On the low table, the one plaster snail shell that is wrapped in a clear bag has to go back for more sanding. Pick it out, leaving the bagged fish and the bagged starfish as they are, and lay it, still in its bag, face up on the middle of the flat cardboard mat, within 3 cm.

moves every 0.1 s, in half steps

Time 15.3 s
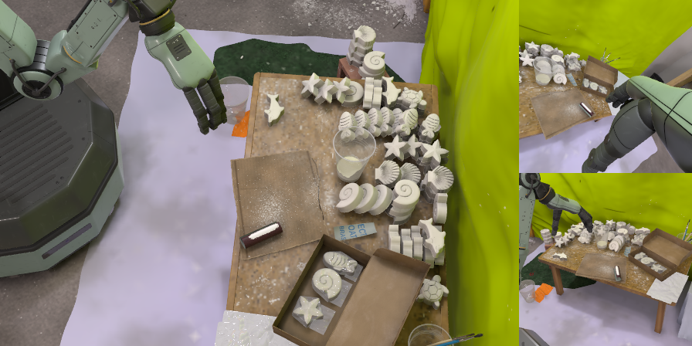C558 R469784469500600500564500423115t519487648i527625649m505626650r484626645e389791490

R502502500i500499500m500499500r500499500
Ri501501499m500485501r500489502
Ri501486504r499485503
R500502498i502485504m498488502r496485502
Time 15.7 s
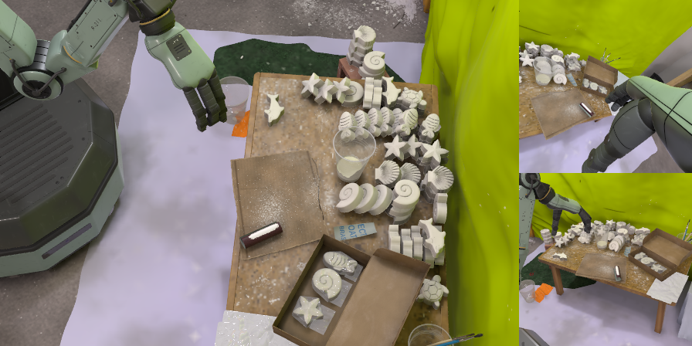C558 R469784469500600500564500423110t519487648i528619651m505612651r483614648e389791490

Ri501485503m499485499r496484501
Ri500485502m500485499r497485500
Ri499485501m501485498r500485500
Ri499485500m501486497r501485499
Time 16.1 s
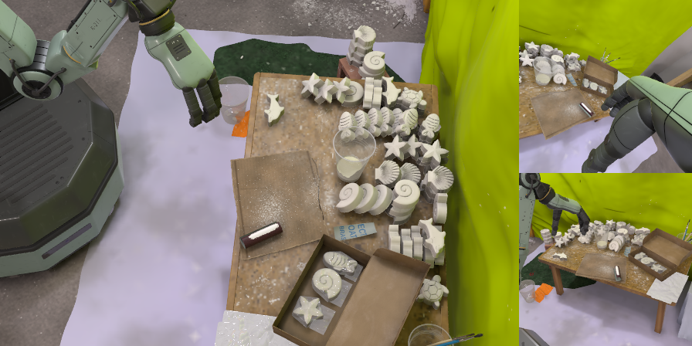C558 R469784469500600500564500423093t519487647i529601654m505597650r480598648e389791490

Ri499485500m501486497r502485498
Ri499485499m501486496r502486497
Ri499485498m501487495r502486497
Ri500491498m500487495r502486496
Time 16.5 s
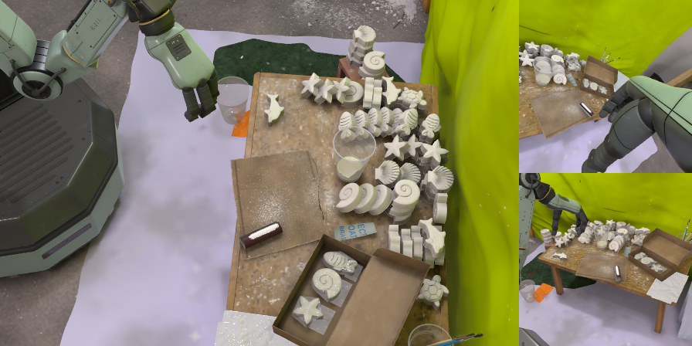C558 R469784469500600500564500423075t520487647i527582653m506580645r482580645e389791490

Ri500494498m500487494r501487495
Ri500495498m500488493r501487495
Rm501488493r502487494
Rm501489492r502488493
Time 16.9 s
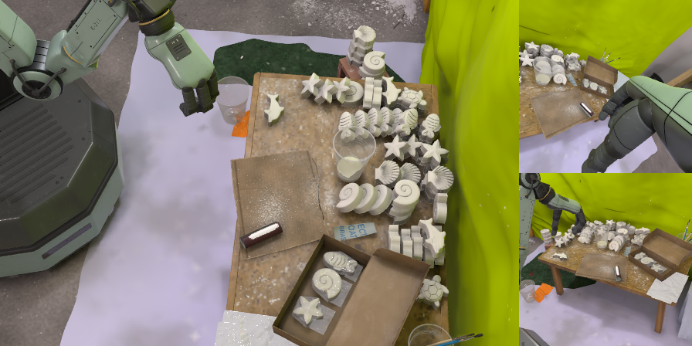C558 R469784469500600500564500423062t520487648i527574650m506563636r484561638e389791490

R502504500m500489492r502488493
Rm500490491r501489492
R502504498m499491491r501489492
Rm498491491r501490491
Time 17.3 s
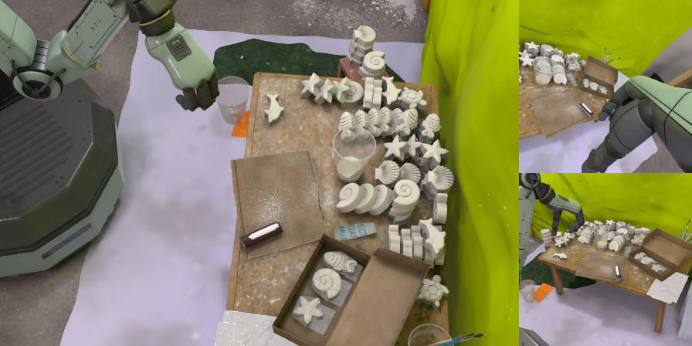C558 R469785469500600500564500423056t520487647i527573650m506552626r486548629e389791490

Rm501492490r500490491
R504502496m500496495r500495495
R516500486498496500500m500496495r501496495
R532500470496490502500m501497495r501496495
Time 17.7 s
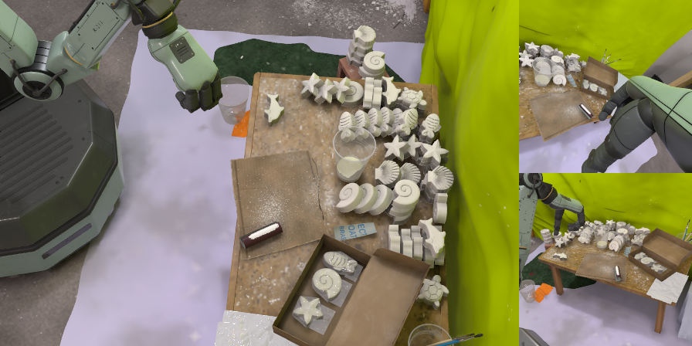C558 R472784467500600499566499425052t520487647i527573650m506544617r487539620e390791490

R550502454494486502500m501497495r501496495
R564502442490480502500m501497495r501496495
R572502436488474502500m500497495r501496495
R576504432486472502500m500497495r501497495
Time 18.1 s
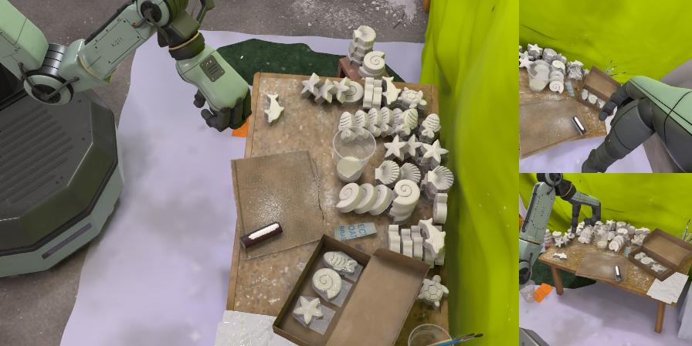C558 R486784453498600491577496437050t520487647i527573650m507540610r488533613e397787484

R576504430486470502500m500497495r501497495
R574504432486468502500m500498495r500498496
R572506434484466500500r500499496
R570506434484466500500m500500497
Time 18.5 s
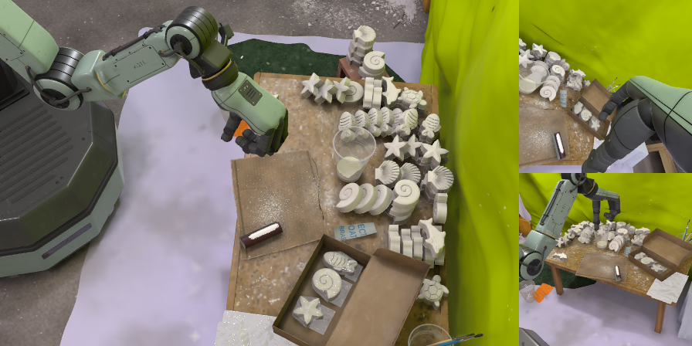C558 R502785438498598480591493458049t520487647i527573650m507537605r488531608e405781477

R570508434484468500500m500500497r500500498
R572508434484468500500r500500498
R574510432486468502500m500500498r500500498
R574512430486468500500m500501498r500500498
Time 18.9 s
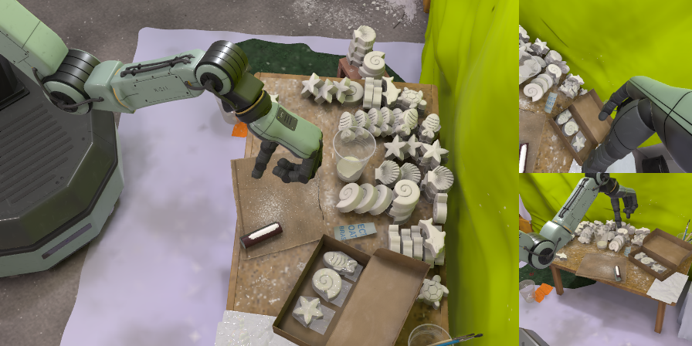C558 R518787423501595469598493482049t520487647i527573650m507537602r488531605e413773468

R574514430486470500500r500500498
R572516434488474500500m500501498r500500498
R566518440490480498500m500500498r500500498
R558522446494486498500m500500498r500500498
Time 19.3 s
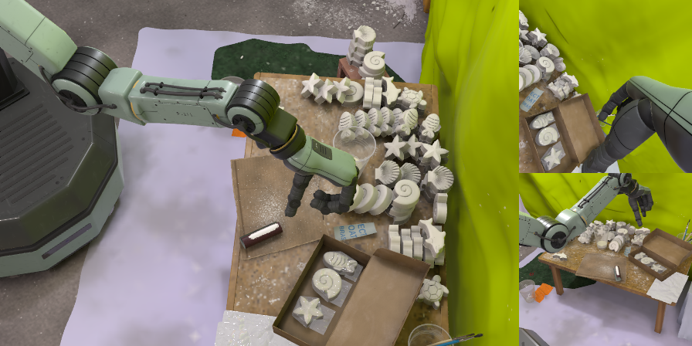C558 R532790408506593462600494500050t520487647i527573650m507538599r488531603e422761459

R546526456m500500498r500500498
R534526468498498498500m500501498r500500498
R520518484r500500498
R510508498m500501498r500500498
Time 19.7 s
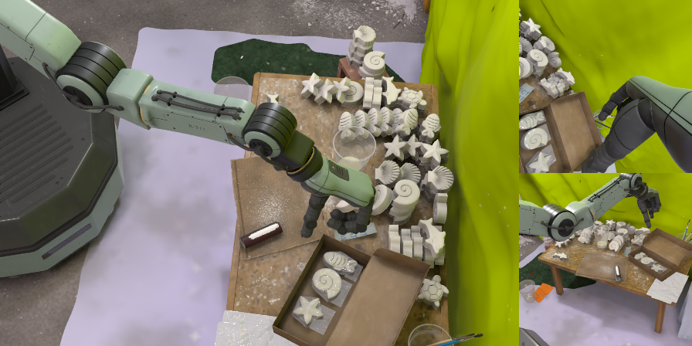C558 R538794402506592462600494502050t520487647i527573650m507539597r488532601e427752455

R504504504m500501498r500500498
Rr500500498
Rm500501498
Rm500501498r500501498
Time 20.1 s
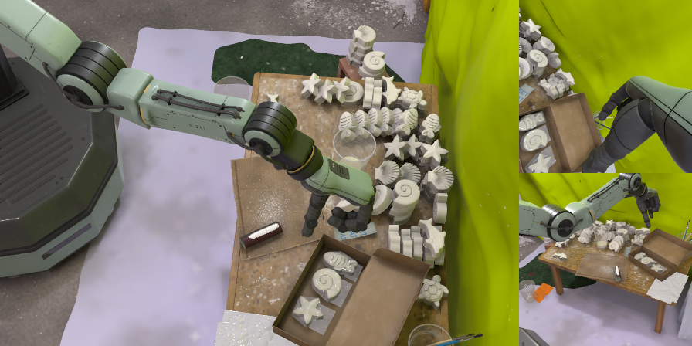C558 R538794402507592461600493502051t520487647i527573650m507540595r488532599e427752455

R502506498
R502512498m500501498r500501498e498512498
R502522500r500500498e498524500
R502534500r500500498e496534500
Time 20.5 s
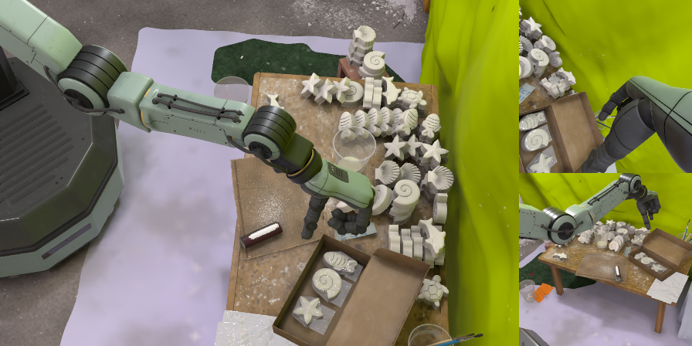C558 R538797402507592462600493502051t520487647i527573650m507541592r488532596e427755455

R502542500r500500498e498542500
R502552500r500501498e496548500
R502560500e496548500
R502556502r500501498e496546500
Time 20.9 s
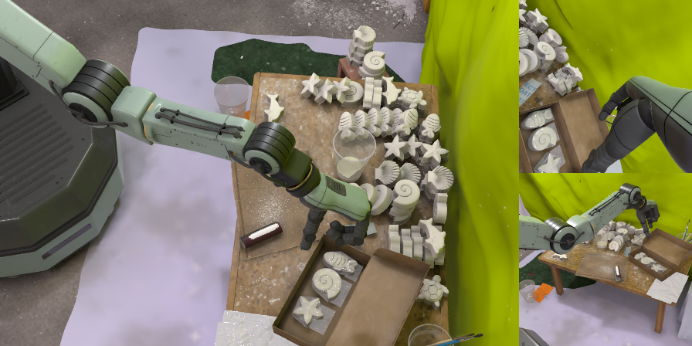C558 R538809402507592462600493502051t520487647i527573650m507542592r488533593e427764455

R502546502r500501498e496546500
R502540500e498546498
R502546500r500501498e496546498
R500546500r500501498e496546498
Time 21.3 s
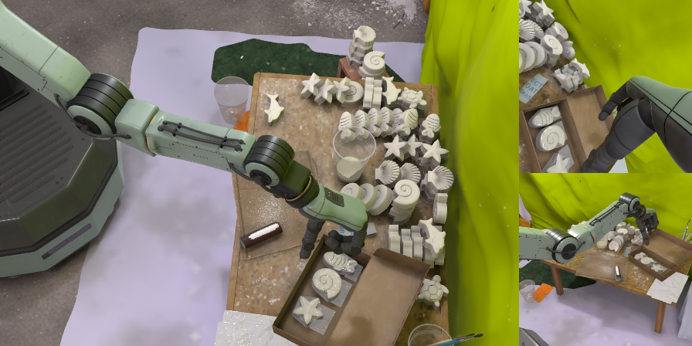C558 R538817402507592462600493502051t520487647i527573650m507542592r488534591e427774455

R500542500e496544498
R502540500r500501498e498542498
R502542500e498544498
R502546500r500501498e498546498
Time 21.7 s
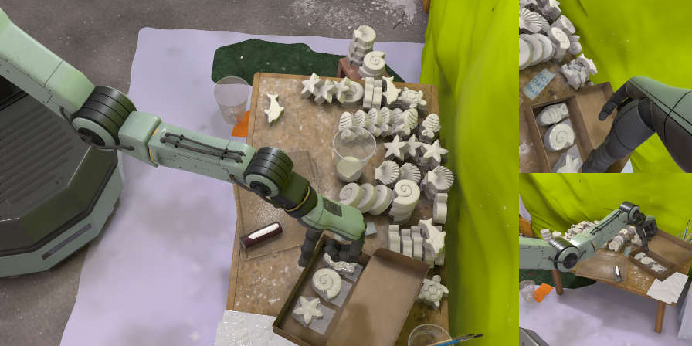C558 R538827402507592462600493502051t520487647i527573650m507542592r488535588e427783455

R502546500r499501498e496546498
R500548500e496546500
R500544500r500501498e496544500
R502542500r500501498e498542500
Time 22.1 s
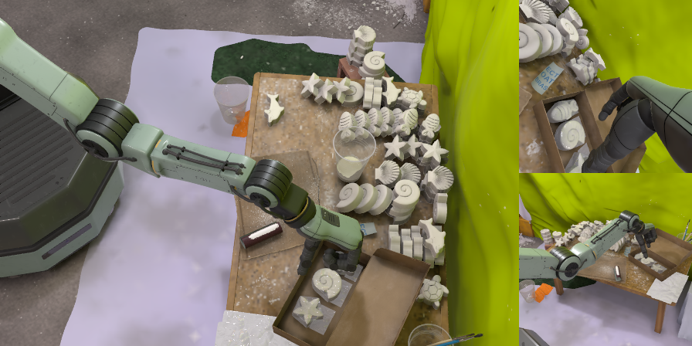C558 R538837402507592462600493502051t520487647i527573650m507542592r488537586e427793455

R502540500r500501498e498544498
R500536502r500501498e498546498
R500528500r500501498e498538498
R502518500r500501498
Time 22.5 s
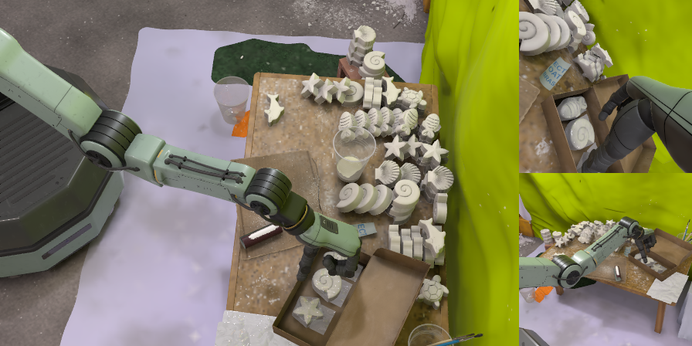C558 R538844402507592462600493502051t520487647i527573650m507542592r488538583e427802455

Rr500501498
hold
Rr500501498
hold
